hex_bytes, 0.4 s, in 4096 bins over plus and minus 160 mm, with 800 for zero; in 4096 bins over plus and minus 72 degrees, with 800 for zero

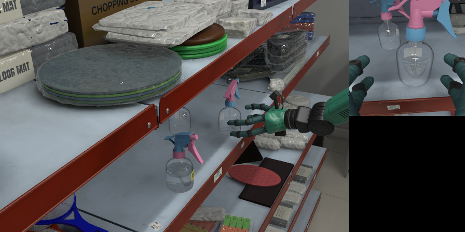R 192 606 1180, -82 25 52, 54 0 84, 109, tips 18 -62 147, 18 62 147, -18 62 146, -18 -62 146. Camera 666, -2 44 90, 100 3 0

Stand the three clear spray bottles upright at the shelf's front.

89069D7A27247FF83D245800800800800800800800800800800800800
